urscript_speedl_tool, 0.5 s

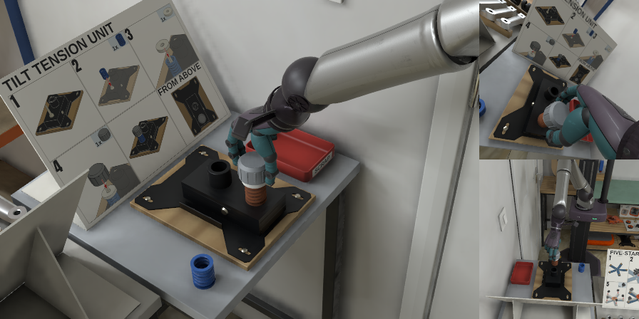R -15 692 811, 0 100 -1, -63 1 78, 60, tips 15 9 124, 24 85 125, 7 84 125, -10 41 65, -22 39 59. Camera 819, -4 64 77, 100 6 0

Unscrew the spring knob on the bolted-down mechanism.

speedl(in_tool([-0.002, 0.001, -0.003, -0.01, 0.00, 1.63]), a=5)
rq_move(96)
set_thumb([0.000, 0.000, 0.000])
set_index([0.000, 0.000, 0.000])
set_middle([0.000, 0.000, 0.000])
set_ring([0.000, 0.000, 0.000])
set_little([0.000, 0.000, 0.000])
